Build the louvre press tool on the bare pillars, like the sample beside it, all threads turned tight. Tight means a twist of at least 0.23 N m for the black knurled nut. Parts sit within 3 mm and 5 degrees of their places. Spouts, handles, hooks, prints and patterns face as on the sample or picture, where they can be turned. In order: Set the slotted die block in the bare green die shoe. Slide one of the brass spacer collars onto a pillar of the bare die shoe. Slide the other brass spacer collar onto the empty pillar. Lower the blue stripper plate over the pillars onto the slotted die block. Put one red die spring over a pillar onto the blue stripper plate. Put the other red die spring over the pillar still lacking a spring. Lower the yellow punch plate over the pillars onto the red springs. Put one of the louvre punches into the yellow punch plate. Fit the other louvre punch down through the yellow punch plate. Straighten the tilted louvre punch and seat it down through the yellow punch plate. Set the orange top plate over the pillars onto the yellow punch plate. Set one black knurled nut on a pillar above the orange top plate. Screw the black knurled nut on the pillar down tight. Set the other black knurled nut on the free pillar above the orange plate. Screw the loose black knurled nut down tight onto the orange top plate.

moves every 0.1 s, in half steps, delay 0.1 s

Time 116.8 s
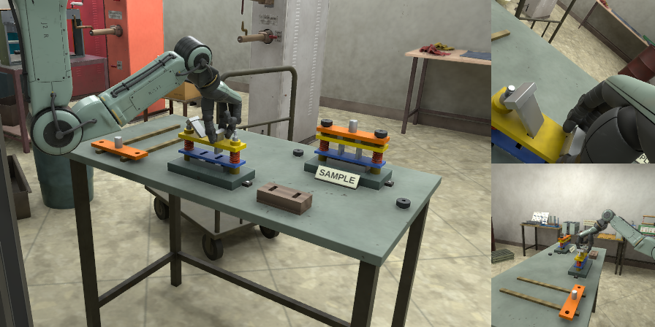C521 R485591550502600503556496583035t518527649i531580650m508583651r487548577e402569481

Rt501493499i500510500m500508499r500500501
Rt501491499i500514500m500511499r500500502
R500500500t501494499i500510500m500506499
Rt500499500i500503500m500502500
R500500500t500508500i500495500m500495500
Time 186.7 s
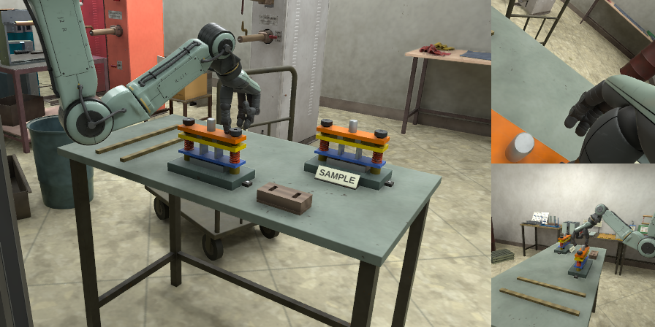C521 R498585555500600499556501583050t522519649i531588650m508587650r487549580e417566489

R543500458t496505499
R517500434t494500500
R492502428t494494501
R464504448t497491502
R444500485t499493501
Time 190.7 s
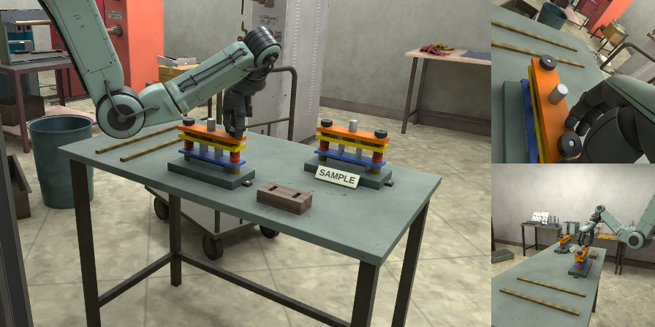C521 R496586543500600500472500596043t520525648i531587649m508587650r487549580e434563492

hold
Rt500502500i500498500m500497500
Rt500504500i500497500m500495500
hold
Rt500504500i500497500m500495500
Ri500497500m500495500
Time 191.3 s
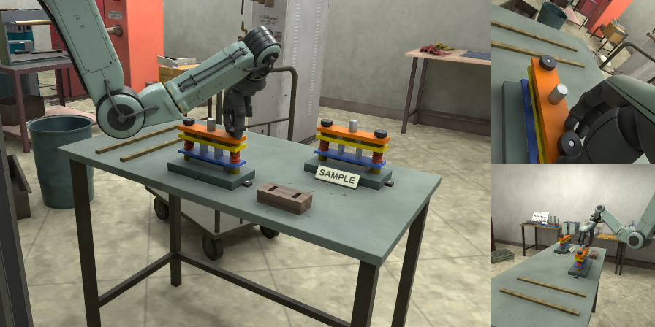C521 R496586543500600500472500596037t520528648i530585649m508583650r487549580e434562492

Rt500503500m500495500
Rt500503500i500497500m500495500
Rt500499500i500497500m500495500
Rm500495500
Ri500497501m500501500
hold
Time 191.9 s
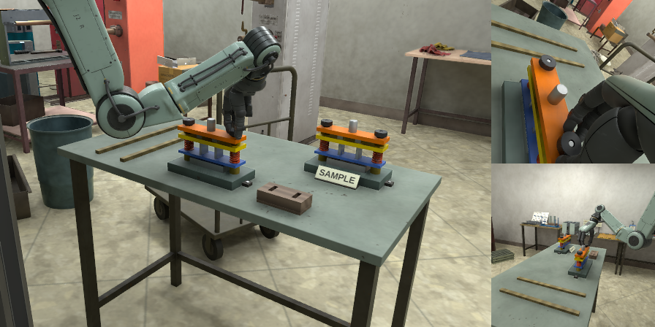C521 R496586543500600500472500596030t520529648i530580649m508576650r487549580e434562492

Ri500496500
Ri500494500
Ri500494500
Rt500508499i500496499m500496499
Rt502524494i498490496m500489495r500500497
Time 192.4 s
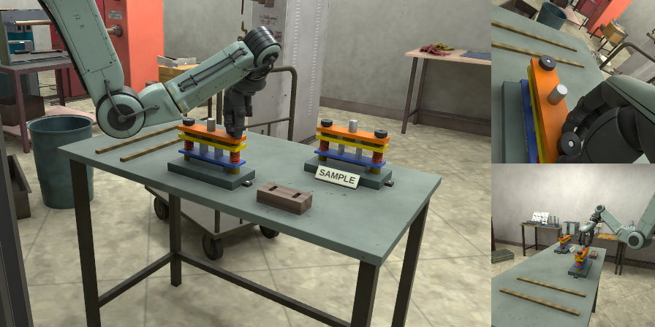C521 R496586543500600500472500596028t520529648i531575651m508577650r487549580e434562492

Rt504538487i497483493m499482492
Rt504540485i497480492m499482492r500500496
R500498500500518500500t503534488i498481493m499484493r500500497
R500500500500552500500t502528492i498484495m499486495r500500497
R500500500499576499500t503528491i497485495r500500497
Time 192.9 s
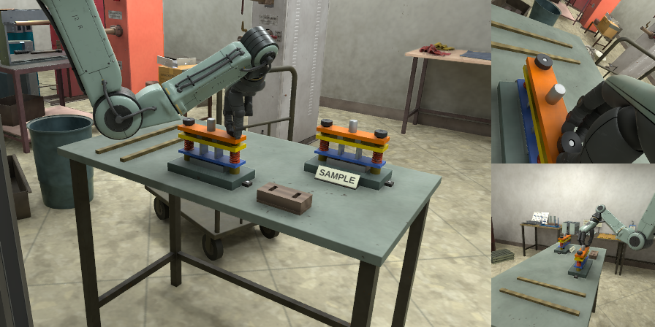C521 R496586543499600500483500599023t520532648i532575650m508575649r487549575e433563491

R500500500499582499500t503530490i497484495m499485494r500500497
R500500500501580499500t504534487i497482493m500483492r500501497
R500500500501578499500t505538485i497480492m500481491r500501497
R500500500500574500500t505540484i496479492m499480491r500501497
R500500500500570500500i496480492r500501497
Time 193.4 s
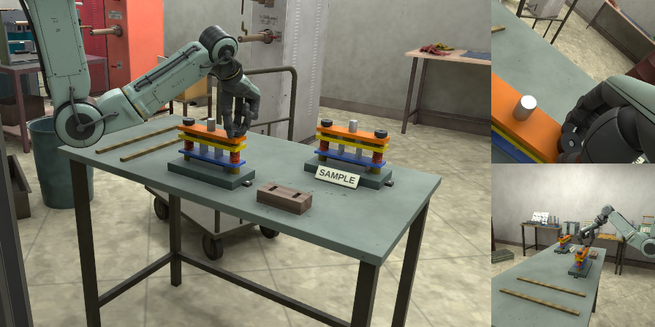C521 R496586543499600500557500583023t519532648i532574650m509575649r487550570e413567486

R499500501499566499500
R500500500499564499500
R500500500500566500500
R499500499500566500500
R499500499500566500500
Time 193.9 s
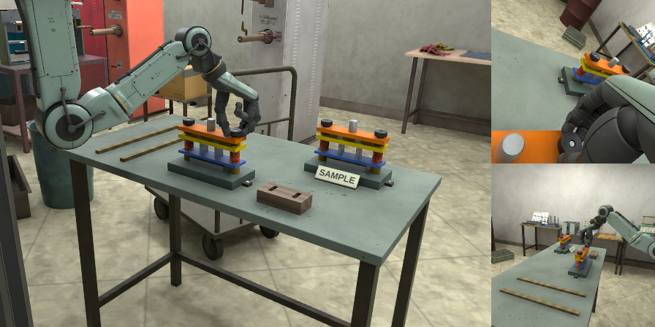C521 R496586543500600500595500532023t518533648i531574650m508576650r487551568e406567484

R499500499500566500500
R499498499499544499500
Rt509539484m498478490r500501499
hold
hold
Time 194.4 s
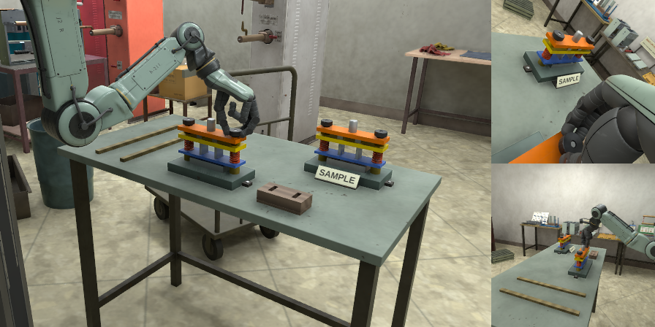C521 R496586543501600500600499494022t516533648i531573649m507576650r487551567e409567487

R499500496500526503500
R499500496500550503500
R499500496499558501500
R497498497500556500500
R497498497501536501500
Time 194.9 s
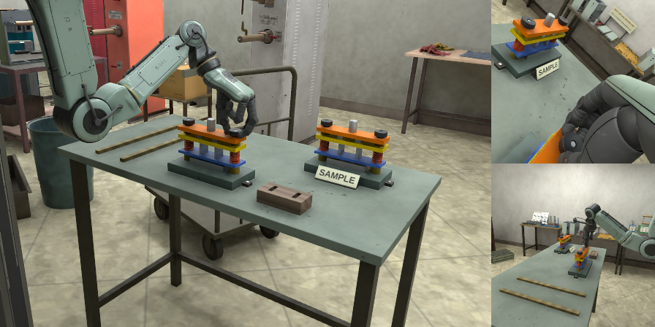C521 R496586543501600500592499460022t517534648i531573649m506577650r487552567e414566492

hold
Rt510538485m501477489
hold
R497498497499504501500
R497498497499518501500
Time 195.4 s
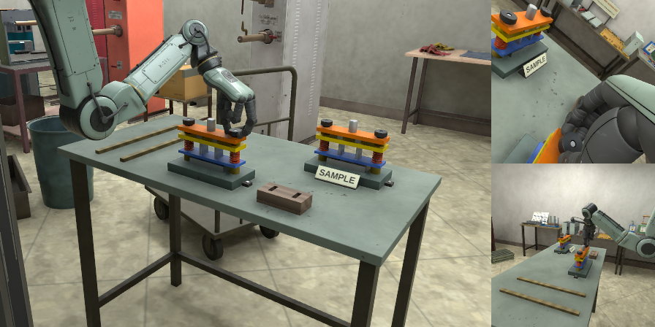C521 R496586543501600500587499450022t518534648i531573649m509577650r487552567e416566495

R497498497501528501500
R499498499501520501500
Rt511538484m498476488
hold
hold
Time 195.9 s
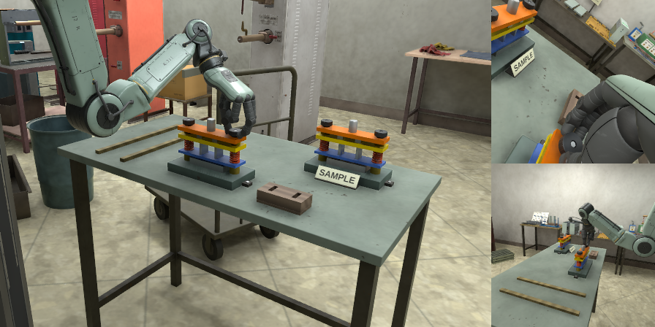C521 R496586543501600500580499440022t517534648i531572649m509577650r487552567e418565498

R496498498t506520494i498491497m499487495
Rt499500500i500499500m500500501
Rt500499500i500501500m500501500
hold
Rt500500499i499500499m500500499
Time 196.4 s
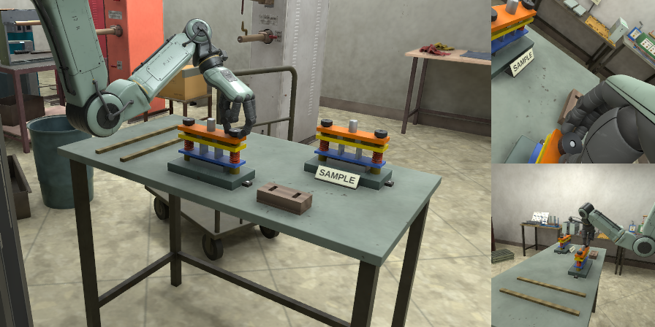C521 R496586543501600500579499439027t517532648i532575650m509580651r487552567e418565498

Rt500499499i499500499m500500499
Rt500495500i499504500m500503500r500500501
Rt501493501i499510500m499507499r500498506
Rt502493501i499514500m499509499r500496508
Rt502496501m499505500r500497508
Ri500504500r500499507
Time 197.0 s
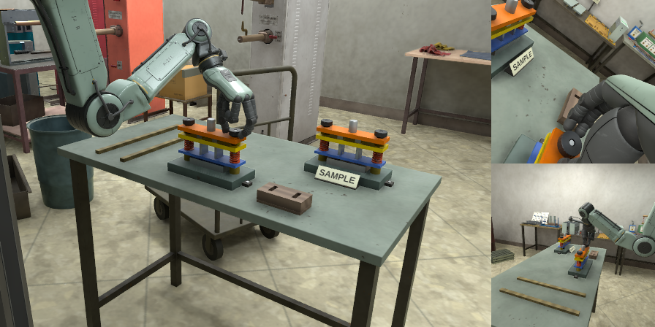C521 R496586543500600500579500439041t517526648i531584650m508586650r487549572e418565498

Rt501500500
R500500500500480500500i500498500
R500500500500444500500r500500501
R500500497500422500500r500500501
R500500497500420500500
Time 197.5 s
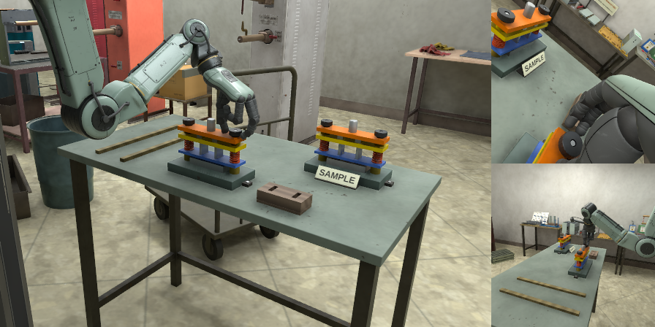C521 R496586543500600500590500456045t519524648i531588650m508588650r487548579e415566494

R499500499501422499500
R500500500501428499500
R500500500501432499500
R500500500501432499500
R500500500501432501500
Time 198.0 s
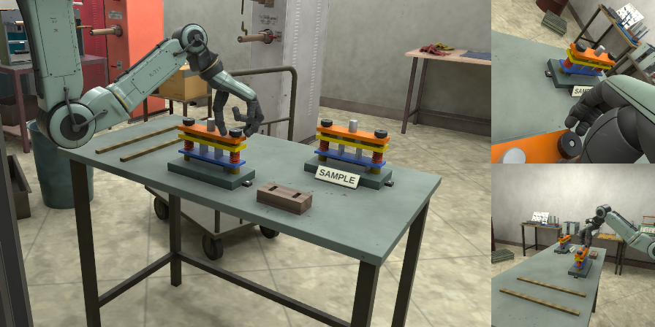C521 R496586543500600499594500533044t519525648i531588650m508588650r487548580e406567483

R500500500501434501500
R500500500503434500500
R500500500500432500500
R500500500500430500500
R501498499500450500500
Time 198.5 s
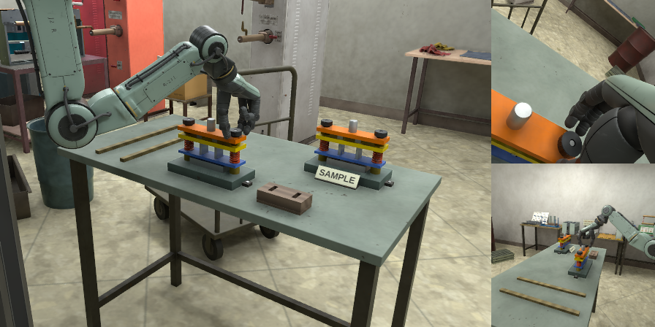C521 R496586543500600500560500580044t519525648i531588650m508588650r487548580e411567485

R501500499500480500500
hold
hold
Ri500501500m500498499
Rt500503500i500497500m500495499
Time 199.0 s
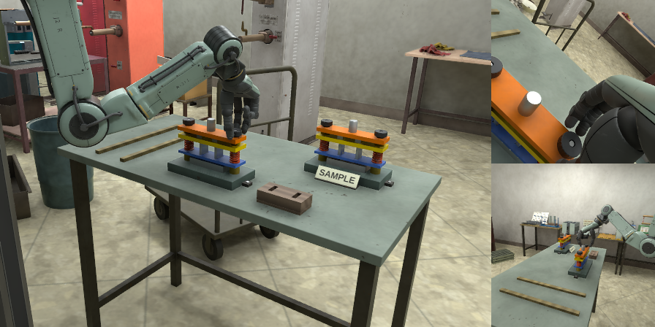C521 R496586543501600500540500592044t519525648i531588650m508588650r487548580e416566487

Rt500504501m500494500
Rt500504500i500496500
Rt500504500i500496500m500496500
Rt500505500m500495500
Ri500496500m500495500
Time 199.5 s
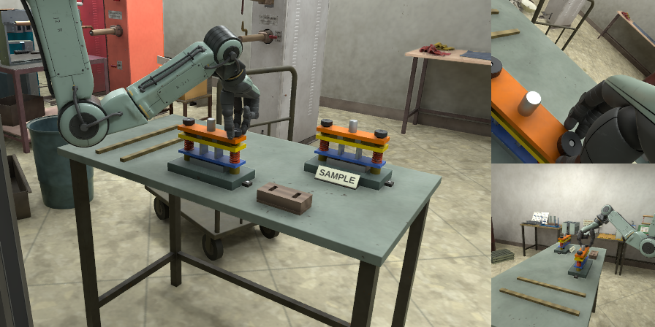C521 R496586543500600500540500592035t519529649i531584650m508582650r487548580e416566487

Rt500504500i500496500m500495500
Rt500499500m500495500
Ri500496501m500500499
Ri500496500m500500499
Ri500495500
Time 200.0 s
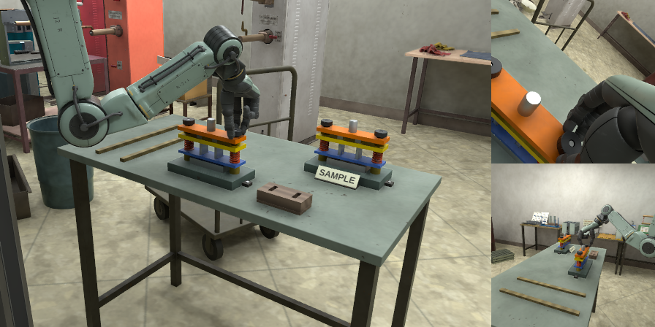C521 R496586543500600500540500592029t519530649i531579650m508577651r487548580e416566487

Ri500494500
Rt501510498i499496499m500496499r500500499
Rt502522495i498491497m500491497r500500497
Rt503533489i497485494m499486494r500500496
Rt504535487i498483493m499485493
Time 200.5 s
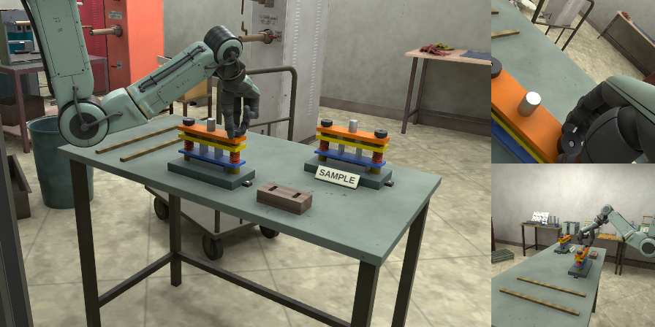C521 R496586543500600500540500592025t520532649i531575650m508577649r487548579e416566487

Rt503536487i498481493m499483493r500500497
Rr500500497
R501498501500518500500t503537486i497481493m499482493r500500497
R500500500500542500500t504541483i496479492m499480491r500501497
R500500500500556500500r500501497
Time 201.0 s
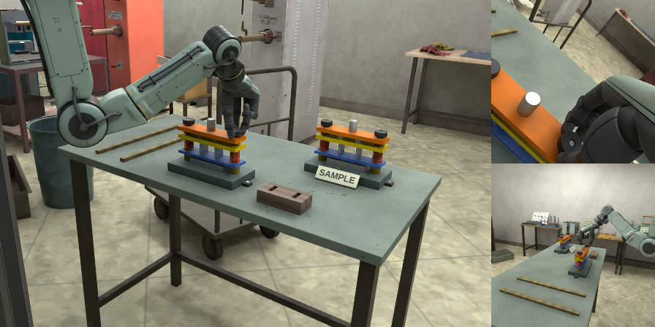C521 R496586543500600500545500589023t519533649i532574650m508576649r487548573e414566486

R501500499500558500500t508541483i496481493r500501497
R503498497500542500500t512541483m499478490r500501497
hold
hold
Rt516540484m498477490r500502498
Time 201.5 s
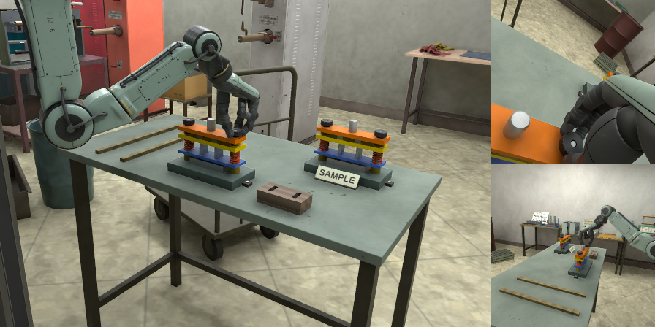C521 R495586543500600500576500565020t512535648i533571649m508578650r487550569e408567484

R503498497500502500500
R503498497500522500500
R503498497500548500500t517540483i495482492m500479490
R504498499499554499500
R503498497499534499500
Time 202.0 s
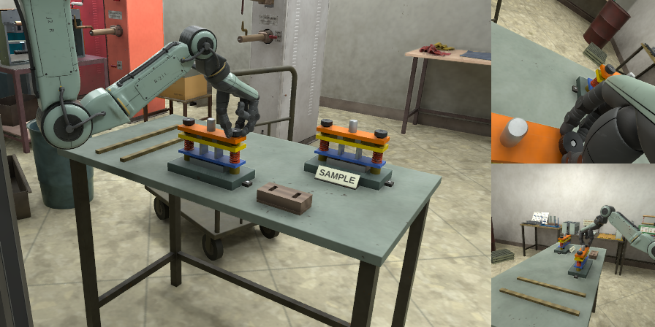C521 R495586543499600500586500552020t513535648i533572649m506576650r487552567e406567483

hold
R504498496500506500500t519540483m500477489
hold
hold
Rt514527491i496488495m501485493
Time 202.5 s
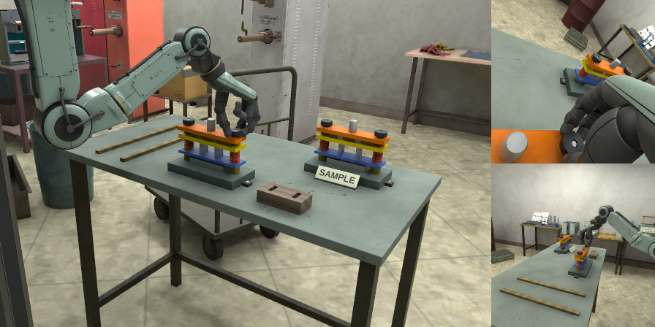C521 R495586543500600500592500539019t512536648i533571649m506577650r487552567e406567483

Rt503507499i499497499m500496499
Rt500499500i500501500m500501500
hold
Rt501500500i500501500
Rt501500500m500501500
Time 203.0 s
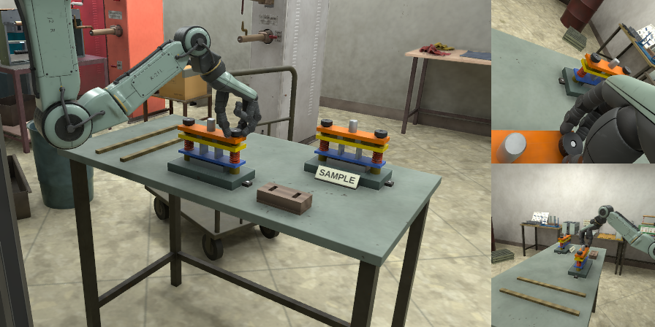C521 R496586543500600500592500538024t512533648i534573649m506579650r487552567e406567483

Rt500498500i499503500m500504500
Rt503494500i500509500m500507500r500498505
Rt506490500i498514500m501510500r500497507
Rt506493500i497514500r500497509
Ri497506500m501504500r500499507
Rt502500500m501500500r500499505
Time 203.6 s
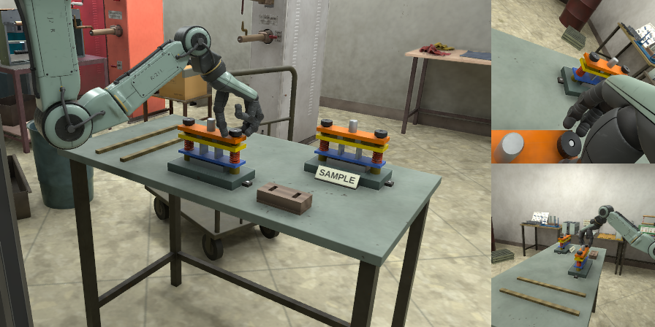C521 R496586543500600500593500538045t517524648i532587650m507588650r487549574e406567483

R500496500r500500503
R500486500
R503472500500502500500m500499500r500500501
R514452500500510500500
R530438499500518500500
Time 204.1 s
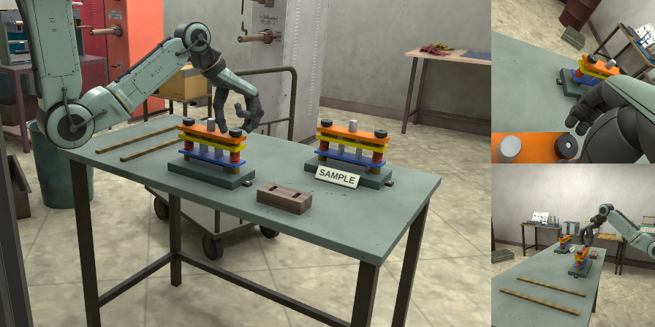C521 R496582543500600500593500537045t519524648i530588650m508588650r487549579e408567484

R551438495499524501500
R564448491499526501500
R554466490500520500500
R534480489500514500500
R514490492
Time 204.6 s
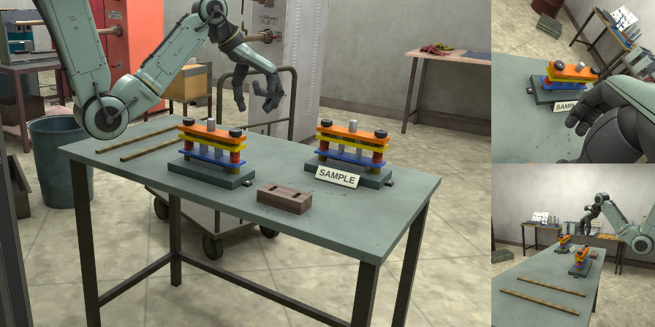C521 R509568541500600500598500518045t519524648i530588650m508588650r487548579e424565495

hold
hold
hold
hold
hold
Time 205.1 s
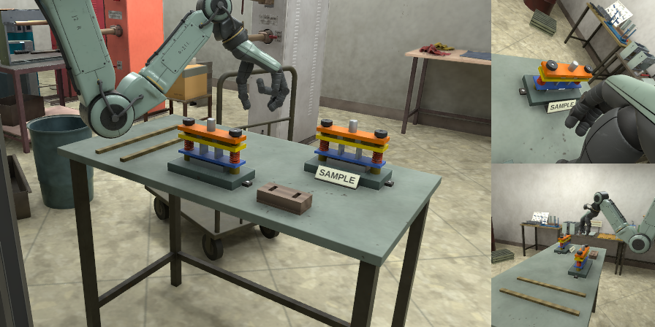C521 R511567540500600500599500515045t519524648i530588650m508588650r487548579e426564496

hold
hold
hold
hold
hold
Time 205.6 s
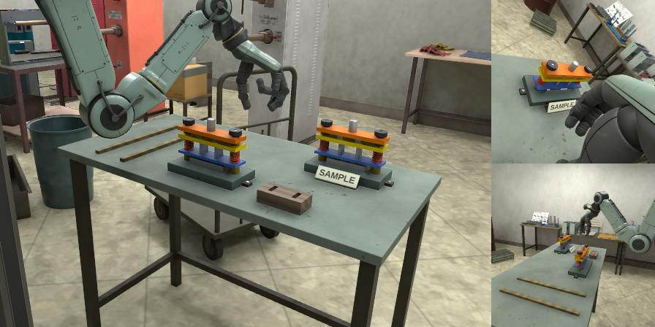C521 R511567540500600500599500515045t519524648i530588650m508588650r487548579e426564496

hold
hold
hold
hold
hold
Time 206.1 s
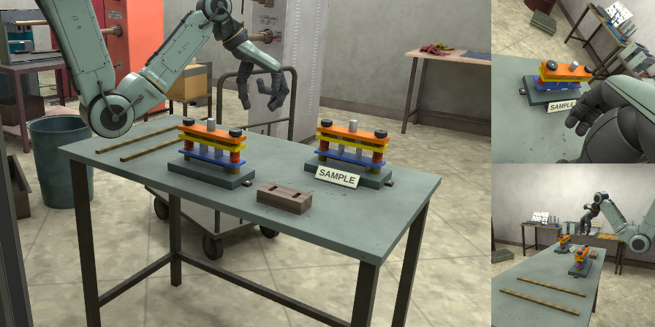C521 R511567540500600500599500515045t519524648i530588650m508588650r487548579e426564496

done
